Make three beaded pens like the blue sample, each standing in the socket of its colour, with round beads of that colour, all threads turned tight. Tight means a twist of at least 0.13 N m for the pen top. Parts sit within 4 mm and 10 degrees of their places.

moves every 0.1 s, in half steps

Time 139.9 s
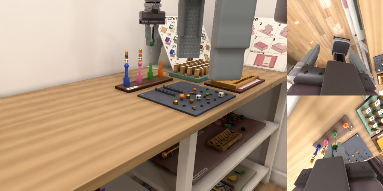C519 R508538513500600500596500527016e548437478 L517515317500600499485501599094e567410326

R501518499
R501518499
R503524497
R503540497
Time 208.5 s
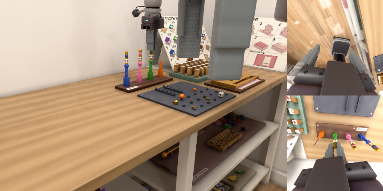C519 R508543513500600500452500412022e548440479 L517515317500600499485501599094e568412326

R503498497500500500500
R501496499
R501496499500492500500
R501498499500454500500
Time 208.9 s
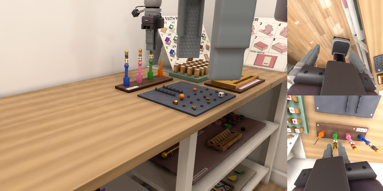C519 R508543513500600500458500409022e548440479 L517515317500600499485501599094e568412326

R501498499499414501500
R503496500499394501500
R504496498500392503500
R503498497501392501500
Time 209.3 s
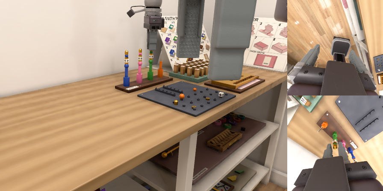C519 R508543513500600500534500406022e548439479 L517515317500600499485501599094e568412326

R503498497500390500500
R501498499500390500500
R501498499499390501500
R501498499499390501500
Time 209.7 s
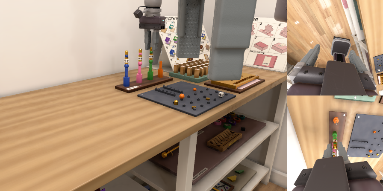C519 R508543513500600499592500461022e548440479 L517515317500600499485501599094e568412326

R504496498500390500500
R504496498500390500500
R503498497500390500500
R501498499499390501500
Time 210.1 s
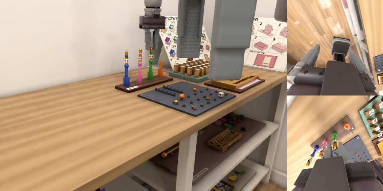C519 R508543513500600499591500542022e548440479 L517515317500600499485501599094e568412326

R501498499499390501500
R503498500500390500500
R504498498500390500500
R503496497499390501500
